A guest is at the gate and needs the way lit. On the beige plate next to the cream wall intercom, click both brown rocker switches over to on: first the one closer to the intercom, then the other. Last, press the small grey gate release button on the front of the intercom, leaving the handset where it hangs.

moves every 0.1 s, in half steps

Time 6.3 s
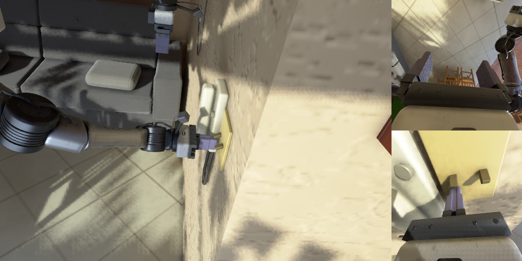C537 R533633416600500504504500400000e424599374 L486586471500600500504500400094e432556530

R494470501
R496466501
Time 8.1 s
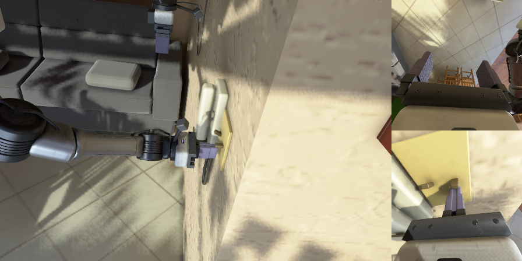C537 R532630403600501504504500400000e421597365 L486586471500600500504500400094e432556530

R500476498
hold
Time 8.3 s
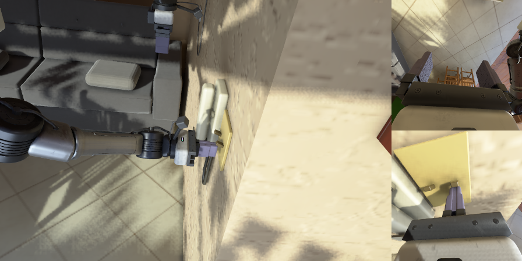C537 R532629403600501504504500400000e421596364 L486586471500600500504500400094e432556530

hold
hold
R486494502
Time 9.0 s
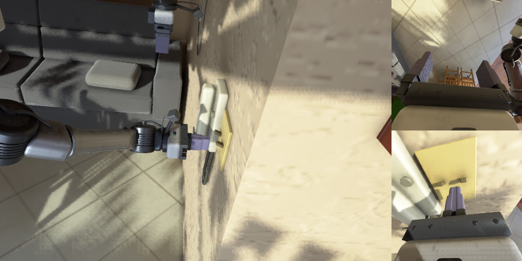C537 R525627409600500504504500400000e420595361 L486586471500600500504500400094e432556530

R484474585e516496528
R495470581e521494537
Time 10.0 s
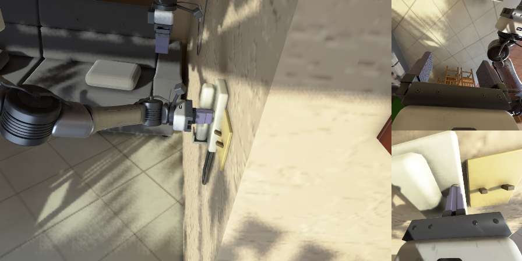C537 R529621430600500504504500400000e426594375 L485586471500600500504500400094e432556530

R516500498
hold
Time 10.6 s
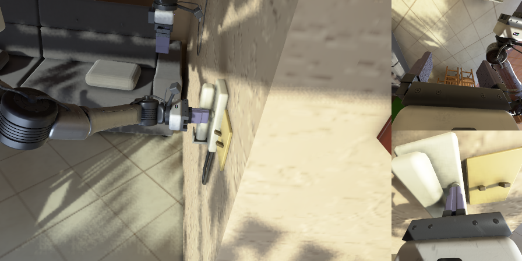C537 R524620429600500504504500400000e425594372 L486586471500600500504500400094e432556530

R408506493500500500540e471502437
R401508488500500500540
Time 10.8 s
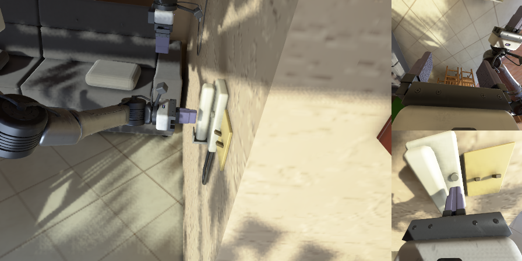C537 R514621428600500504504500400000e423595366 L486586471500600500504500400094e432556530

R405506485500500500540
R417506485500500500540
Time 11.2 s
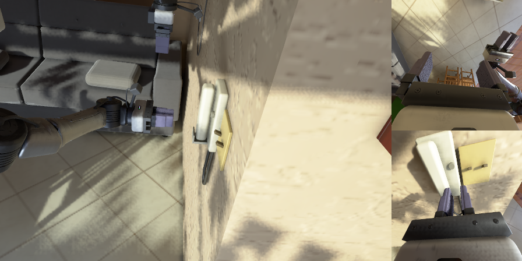C537 R498622425600500504504500400023e416596355 L486586471500600500504500400094e432556530

R486502498500500500540
R500500500500500500540
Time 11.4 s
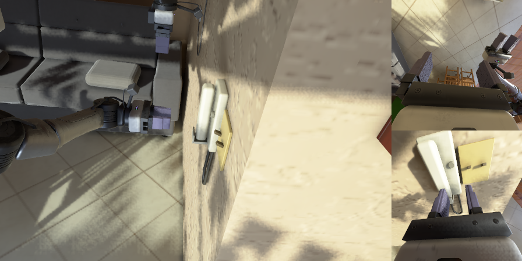C537 R498622425600500504504500400041e416596354 L486586471500600500504500400094e432556530

R500500500500500500540
R500500498500500500540
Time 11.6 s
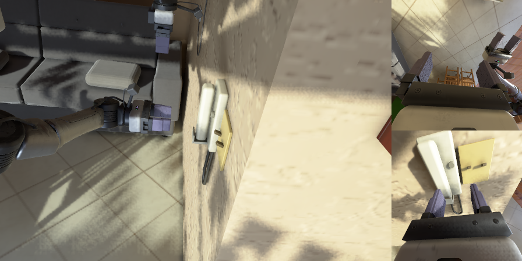C537 R498622425600500504504500400059e416596355 L486586471500600500504500400094e432556530

R500500498500500500540
R500500500
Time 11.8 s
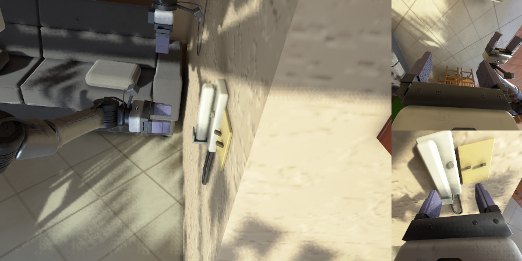C537 R498622425600500504504500400077e416596354 L486586471500600500504500400094e432556530

hold
hold
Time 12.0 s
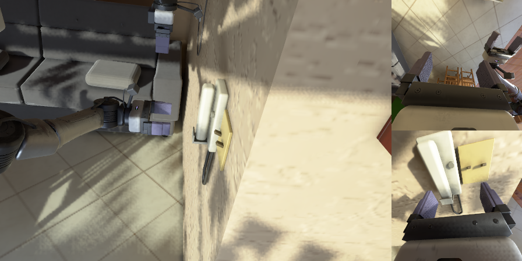C537 R498622425600500504504500400094e416596354 L486586471500600500504500400094e432556530

hold
hold
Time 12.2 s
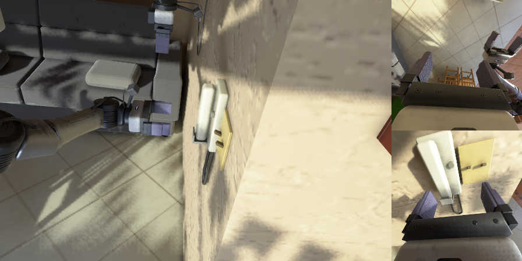C537 R498622425600500504504500400094e416596354 L486586471500600500504500400094e432556530

hold
hold
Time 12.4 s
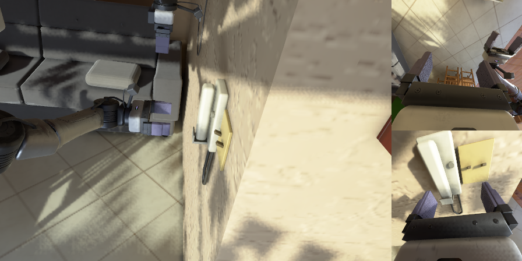C537 R498622425600500504504500400094e416596354 L486586471500600500504500400094e432556530

hold
hold
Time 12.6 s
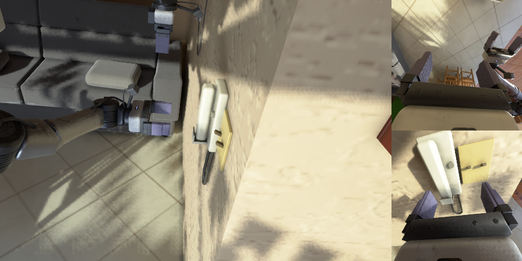C537 R498622425600500504504500400094e416596354 L486586471500600500504500400094e432556530

hold
hold
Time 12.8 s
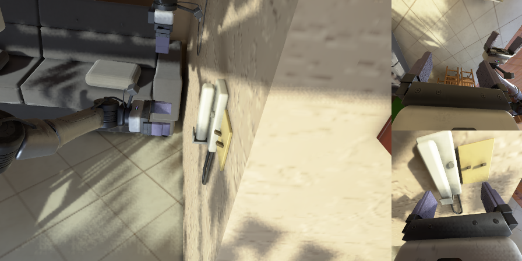C537 R498622425600500504504500400094e416596354 L486586471500600500504500400094e432556530

done
